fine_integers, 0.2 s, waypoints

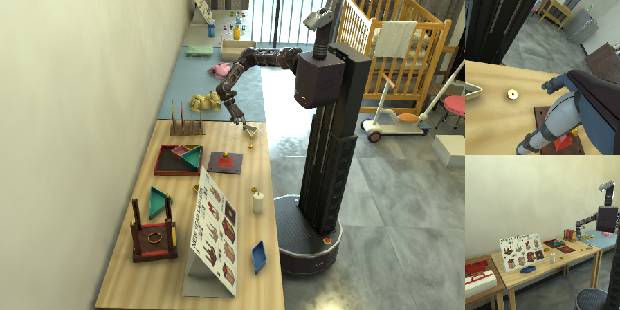R 342 -222 135, -1 0 -100, -41 91 1, 81, tips 12 -11 103, 20 88 105, 5 89 105, -8 34 55, -18 33 50. Base. Camera 1029 1401 1226, -30 -75 -59, -93 36 2
34226,-22181,13487,6588,-30656,-60,8060,1244,-1060,10313,1995,8831,10459,504,8949,10539,-816,3389,5530,-1796,3286,4977,0,0,0

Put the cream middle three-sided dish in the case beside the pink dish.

29421,-24377,11687,10917,-29389,-57,8060,1246,-1046,10351,1996,8914,10457,511,8895,10533,-819,3391,5512,-1777,3287,4982,5,5,0
